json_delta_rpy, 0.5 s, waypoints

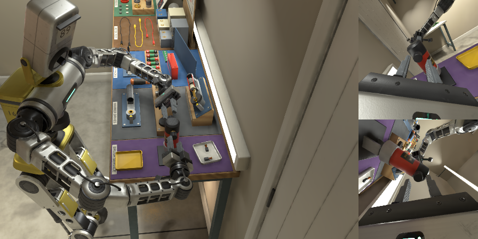R 497 -1 165, -31 95 0, -69 -23 69, 40. L 446 152 164, 31 -95 0, -64 -21 -74, 40. Base. Camera 646 -914 1144, -11 72 -68, 98 19 4

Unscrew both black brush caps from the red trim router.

{"right": {"position": {"x": -9.7, "y": 27.9, "z": 0.4}, "rotation": {"roll": 0.0, "pitch": 0.0, "yaw": -0.5}}, "left": {"position": {"x": 9.2, "y": -27.5, "z": 0.7}, "rotation": {"roll": 0.0, "pitch": 0.1, "yaw": 0.0}}, "base": {"forward": -0.1, "left": -0.1, "turn_left": 0.0}}
